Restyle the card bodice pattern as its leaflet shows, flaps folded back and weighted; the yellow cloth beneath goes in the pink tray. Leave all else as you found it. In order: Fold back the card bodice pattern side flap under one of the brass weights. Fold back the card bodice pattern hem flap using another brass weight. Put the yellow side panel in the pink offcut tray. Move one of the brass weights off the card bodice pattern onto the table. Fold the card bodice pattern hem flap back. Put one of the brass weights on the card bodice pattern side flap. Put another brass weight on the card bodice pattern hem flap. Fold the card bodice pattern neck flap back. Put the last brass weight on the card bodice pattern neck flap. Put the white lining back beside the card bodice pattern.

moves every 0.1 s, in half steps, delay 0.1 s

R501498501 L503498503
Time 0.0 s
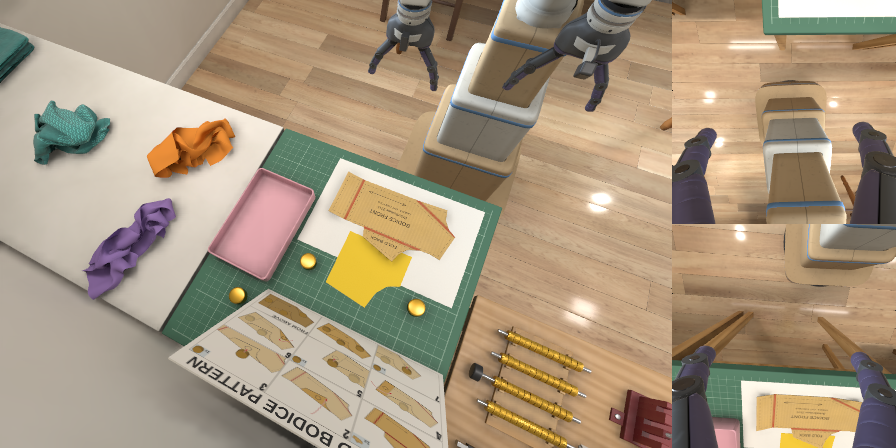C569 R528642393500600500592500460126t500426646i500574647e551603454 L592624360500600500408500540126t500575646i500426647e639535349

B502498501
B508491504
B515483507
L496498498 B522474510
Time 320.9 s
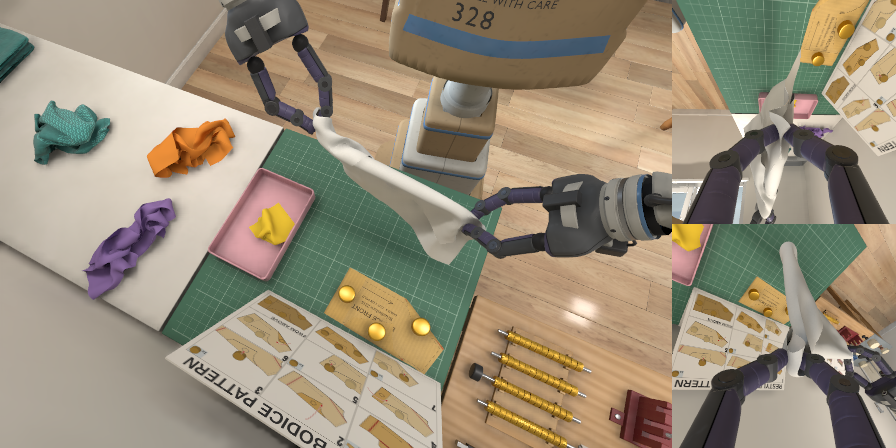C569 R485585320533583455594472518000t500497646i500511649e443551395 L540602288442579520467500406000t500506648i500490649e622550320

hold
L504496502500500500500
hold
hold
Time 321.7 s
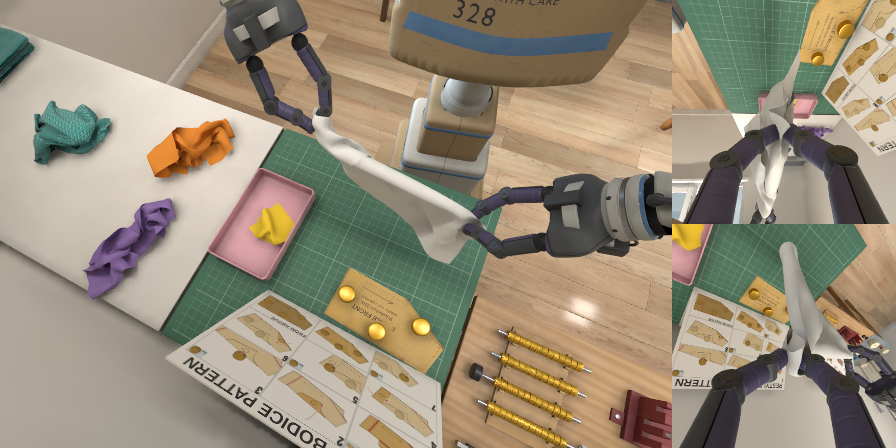C569 R485585320533583455594472518000t500497646i500511649e443550395 L540602288442579520467500406000t500506648i500490649e621550320

hold
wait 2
R513492501 L505510504502500503500
R523488499 L508522504503500505500
R531486496e511482495 L511532505503498508500
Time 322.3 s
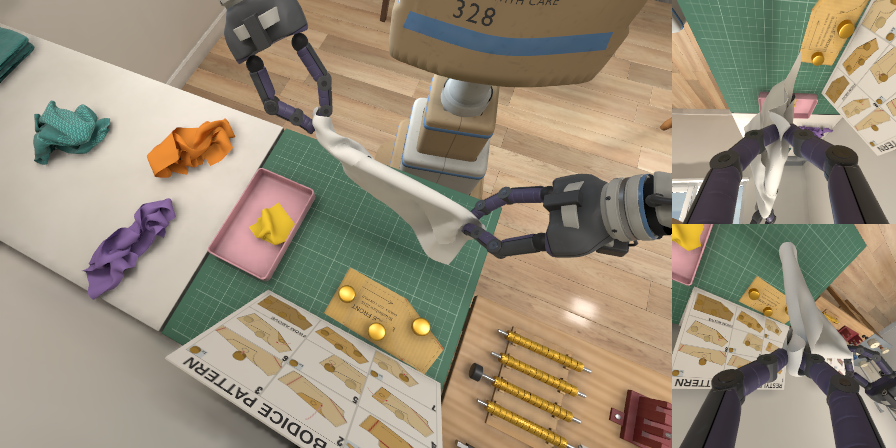C569 R486585320533583455594472518000t500497646i500511649e443550395 L540603288441578521467500406000t500506648i500490649e622550319

R535486495499500498500e513476498 L512534504503496508500
R538486496e513476498 L512538507503496508500
R540486495e516476492 L510542508502496511500
R540484492e518474491 L509542506502496511500
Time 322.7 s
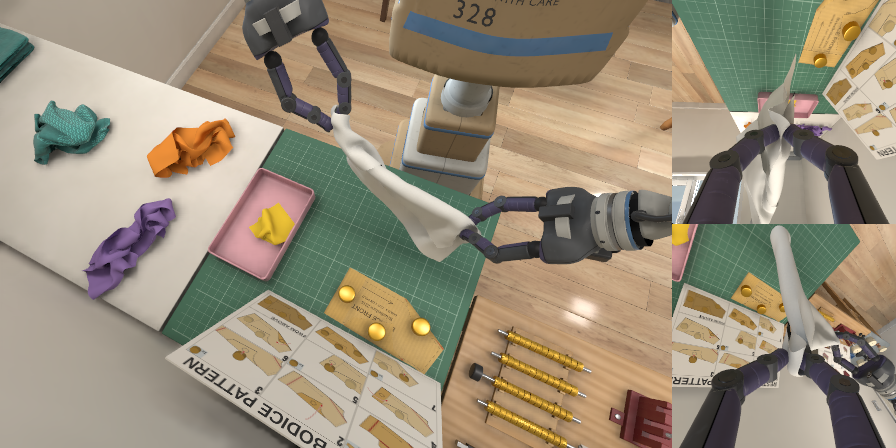C569 R493583319534583455594472518000t500497646i500511649e447544394 L541612289437574521469500405000t500506648i500490649e631559314

R543484493497500499500e520474491 L509542506502496511500
R545486492e522474490 L508542509503494512500
R545486492 L507542510503494512500
R545486492 L506538508503496512500
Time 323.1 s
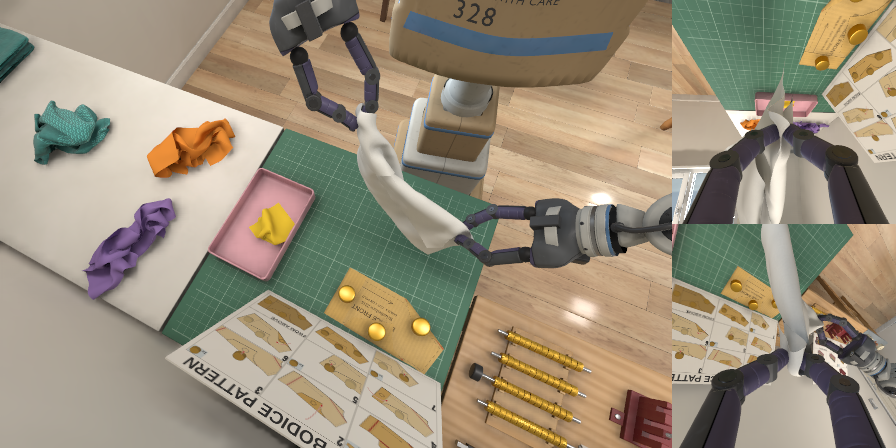C569 R502580317534582454594472518000t500497646i500511649e451539392 L542621290430569520472500404000t500506648i500490649e639568311

R545488492499500498500 L501538509503496512500
R542488491 L495536511503494512500
R539488490 L490534514503494512500
R539490490497500499500 L487530516502496511500
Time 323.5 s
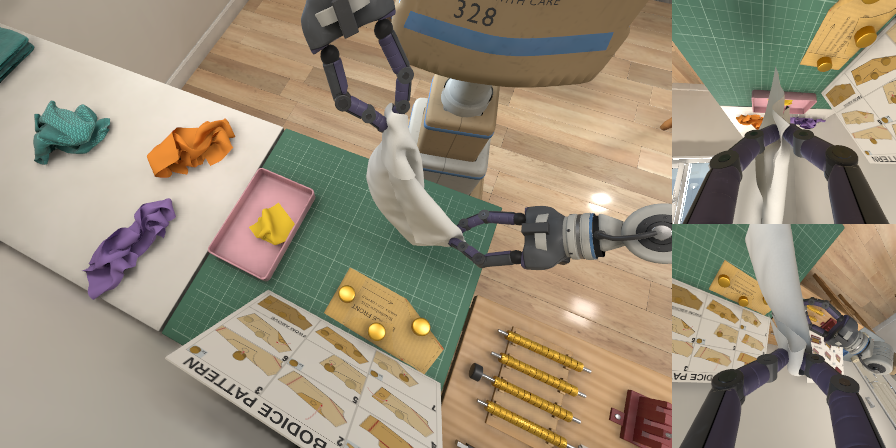C569 R510578314534582454594471518000t500497646i500511649e455536388 L541629292424562519476500403000t500506648i500490649e643577310

R538492492 L485526517502496511500
R533492492499500498500 L482522517502496511500e497526499
R529492493499500498500 L484520516501496509500e499524503
R526494495 L486516514501496509500
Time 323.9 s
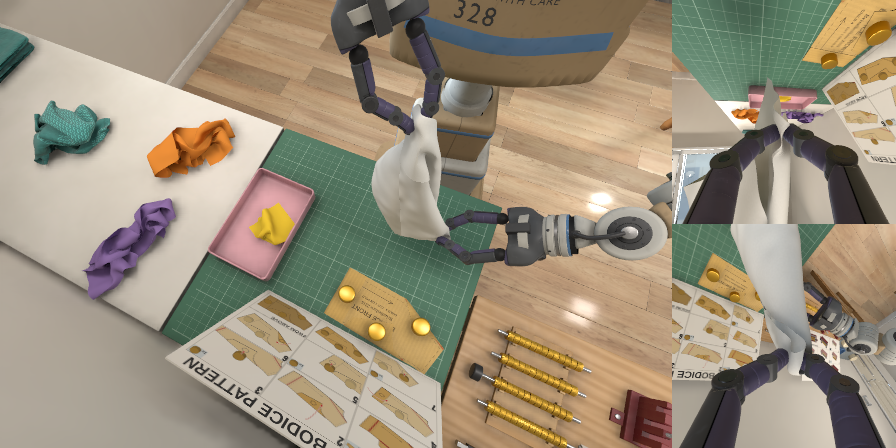C569 R518577312535581453594471518000t500497646i500511649e459534384 L537635295419556518478500402000t500506648i500490649e643583310

R521494495 L489512512
R513494498 L493504507501498504500
hold
hold
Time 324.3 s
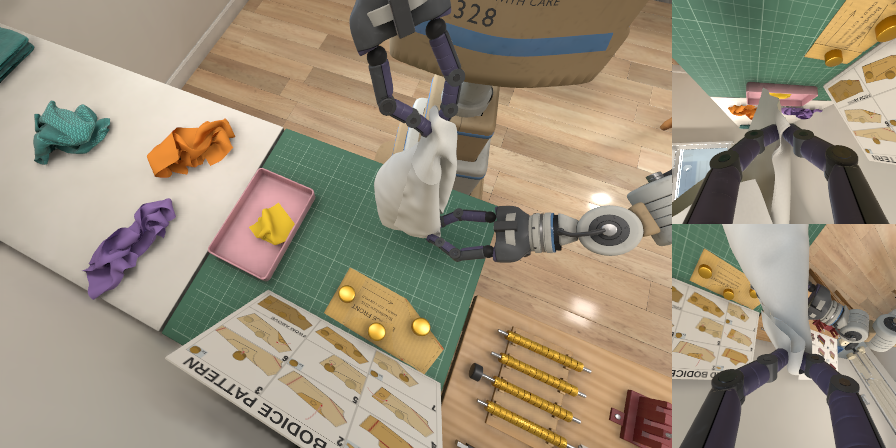C569 R521576311535581453594471519000t500497646i500511649e461534383 L535638296417553517480500402000t500506648i500490649e643586310

hold
hold
hold
R499500503
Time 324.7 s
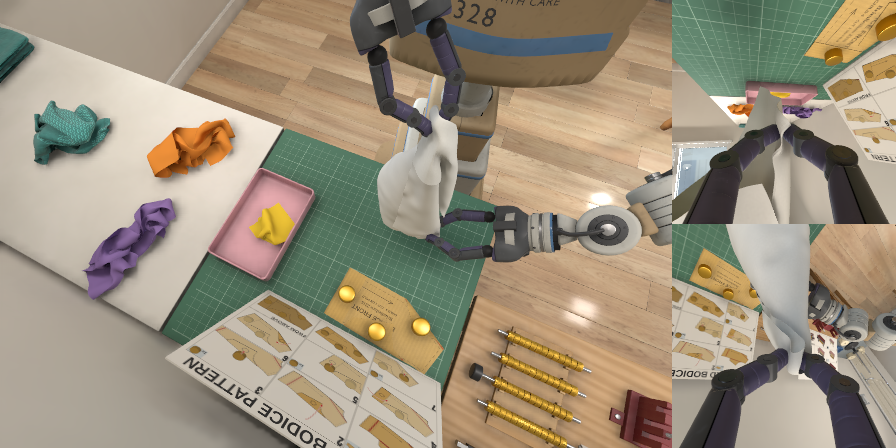C569 R521576311535581453594471519000t500497646i500511649e461534383 L535638296417553517480500402000t500506648i500490649e643587310

hold
hold
hold
L502498503
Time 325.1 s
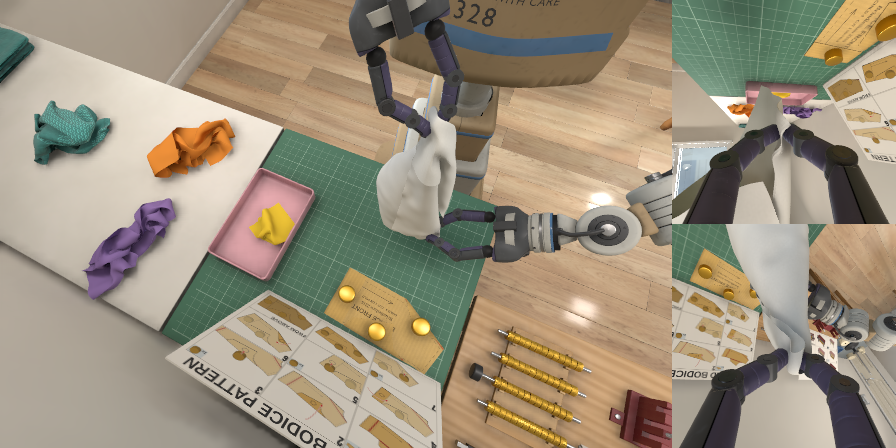C569 R521576311535581453594471519000t500497646i500511649e461534383 L535638296417553517480500402000t500506648i500490649e643587310

hold
hold
hold
hold
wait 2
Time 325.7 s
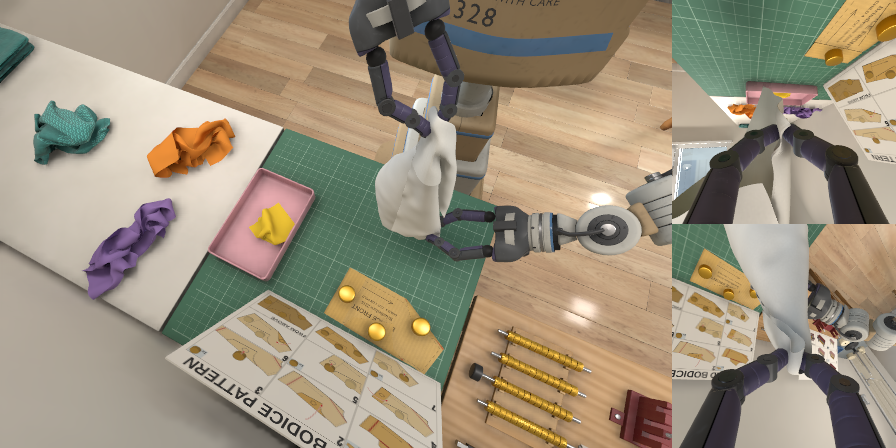C569 R521576311535581453594471519000t500497646i500511649e461534383 L535638296417553517480500402000t500506648i500490649e643587310

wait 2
Lt500475485
Lt500484490i500526484
Lt500506497i500502495
Lt500519498i500482498
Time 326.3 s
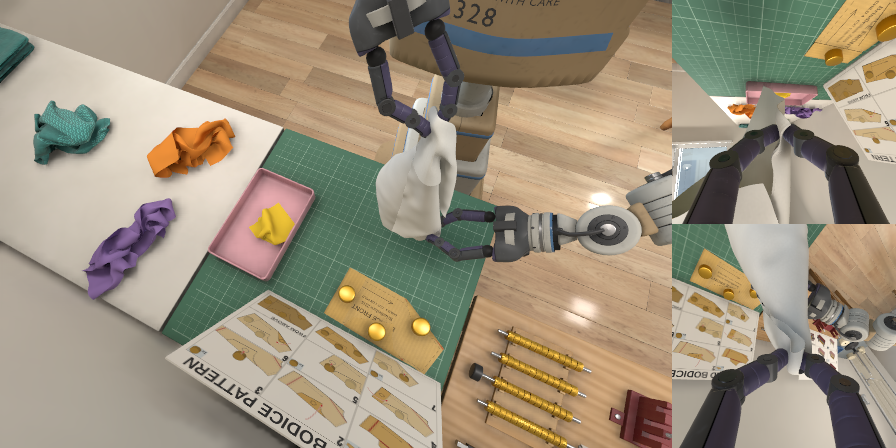C569 R521576311535581453594471519000t500497646i500511649e461534383 L535638296417553517480500402000t500507646i500491647e643587310

Lt500523500i500477499
Lt500522501i500477501
Lt500511500i500489500
Lt500504500
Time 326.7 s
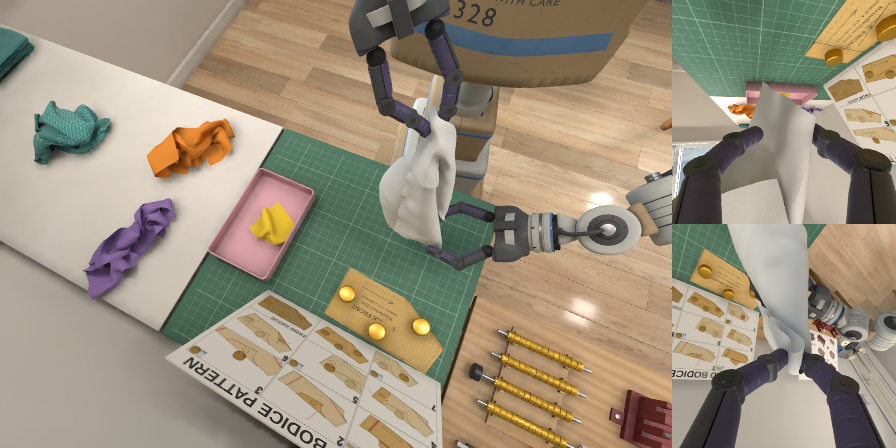C569 R521576311535581453594471519000t500497646i500511649e461534383 L535638296417553517480500402046t500532646i500469646e643587310

hold
Lt500499500
hold
hold
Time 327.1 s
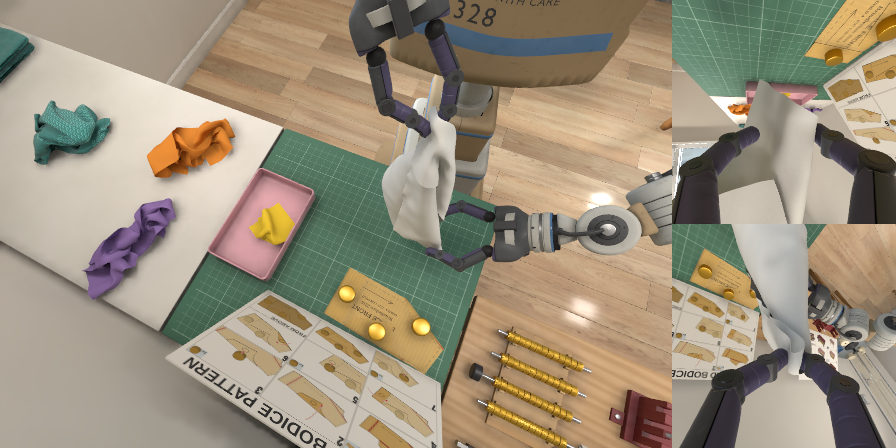C569 R521576311535581453594471519000t500497646i500511649e461534383 L535638296417553517480500402046t500532646i500469646e643587310

L504498502
L518500498
L534504494501496502500
L548508489501494504500
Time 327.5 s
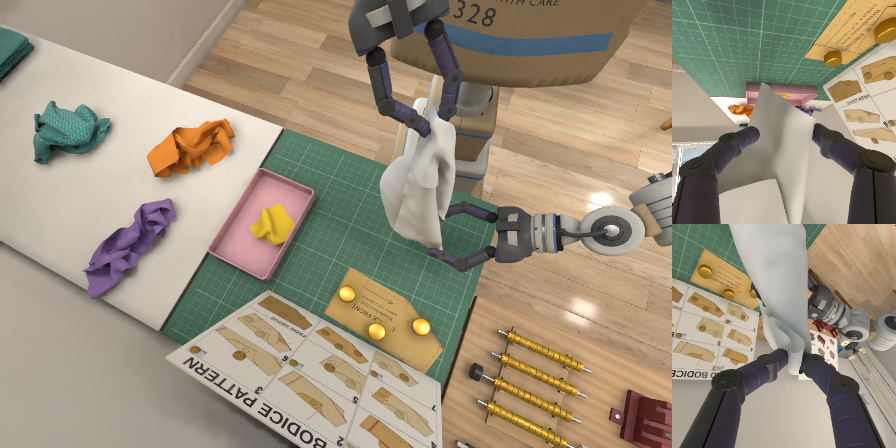C569 R520576311535581453594471519000t500497646i500511649e461534383 L538638295416552516481500402046t500532646i500469646e646587311

L554514490501494504500
L554538495502492506500
L552560502502490506500
L542562505500492507500
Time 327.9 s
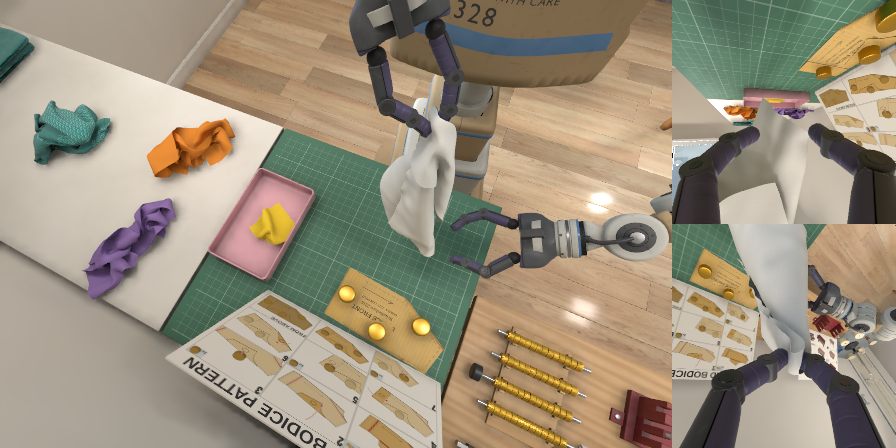C569 R521576311535581453594471519000t500497646i500511649e461534383 L548644294414550513486501401046t500532646i500469646e655591312

L531550506499494506500
L517528503499496503500
hold
hold
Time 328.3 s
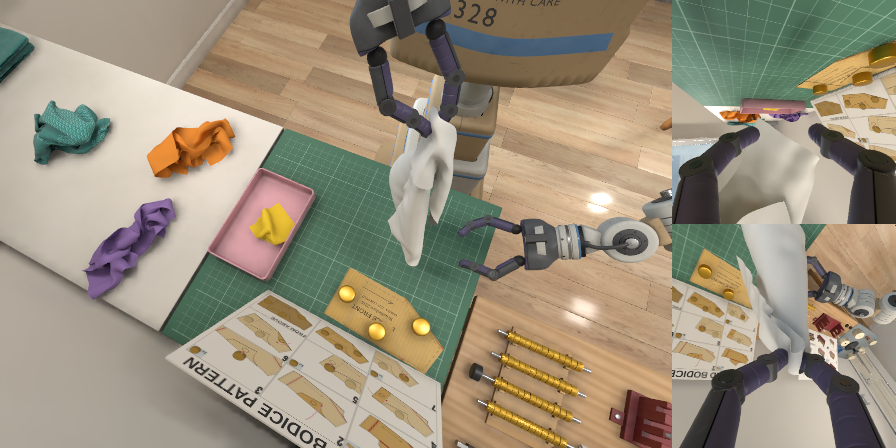C569 R521576311535581453594471519000t500497646i500511649e461534383 L553653294412547509490500401046t500532646i500469646e661598315

L499498503
hold
hold
hold
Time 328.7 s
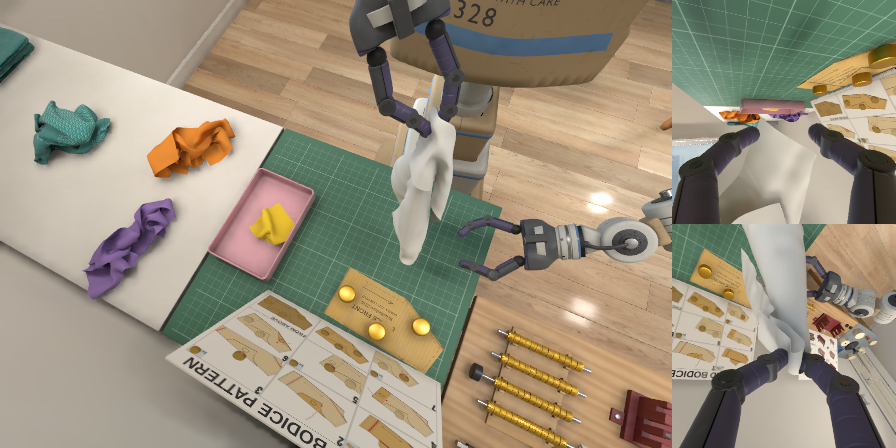C569 R521576311535581453594471519000t500497646i500511649e461534383 L553653294412547509490500401046t500532646i500469646e661599315

hold
hold
hold
hold
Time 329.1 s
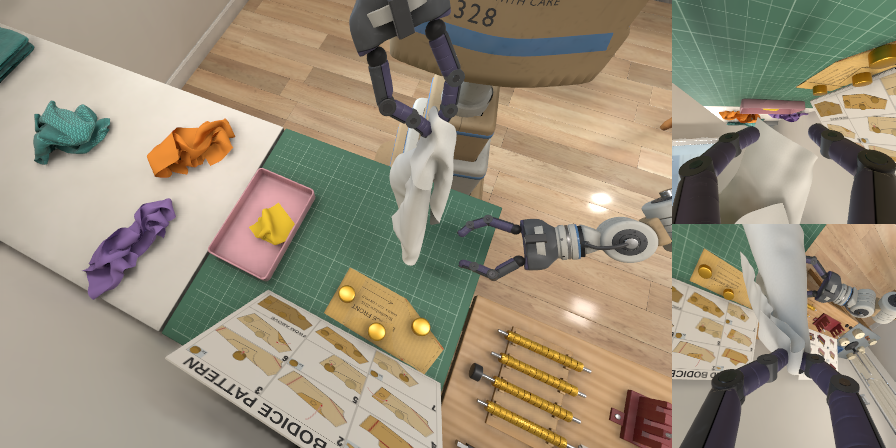C569 R521576311535581453594471519000t500497646i500511649e461534383 L553653294412547509490500401046t500532646i500469646e661599315

hold
hold
hold
hold
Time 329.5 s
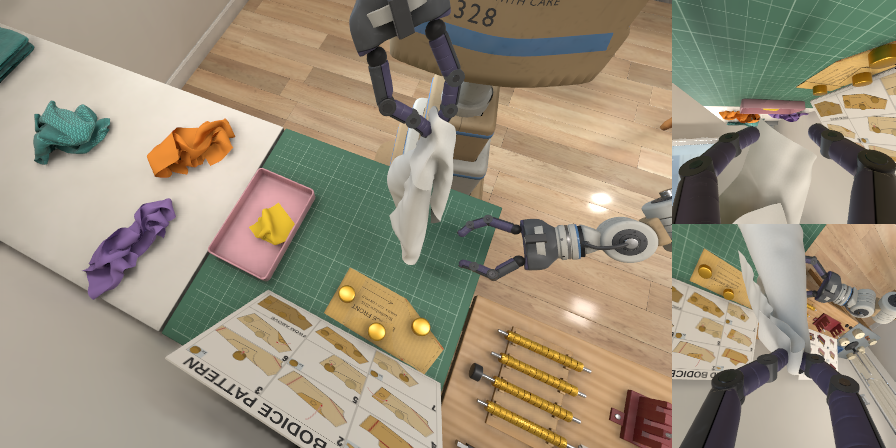C569 R521576311535581453594471519000t500497646i500511649e461534383 L553653294412547509490500401046t500532646i500469646e661599315

hold
hold
hold
hold
